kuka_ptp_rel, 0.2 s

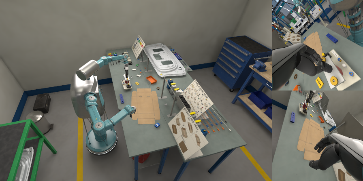R joints 75 84 -68 114 104 -60 -26, 412 -335 247, 0 0 -100, 62 78 0, 40, tips 15 19 124, 24 74 125, 7 74 125. L joints 84 56 -79 54 121 -88 -91, 504 406 199, 1 0 -100, -3 100 0, 11, tips 17 -34 123, 23 -60 124, 7 -60 125. Torso joints 385. Base. Camera 213 -1251 1466, 18 70 -69, 97 -25 0

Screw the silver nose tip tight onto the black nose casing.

R: PTP_REL {A1 0.02, A2 0.13, A3 0.02, A4 0.26, A5 -0.06, A6 0.04, A7 0.15}
R: GRIP(40.0)
L: PTP_REL {A1 1.60, A2 -7.29, A3 -0.33, A4 -11.73, A5 -2.91, A6 -10.35, A7 -14.42}
L: GRIP(0.0)
L: SET_thumb({thumb_x -1.8, thumb_y 1.1, thumb_z 0.9})
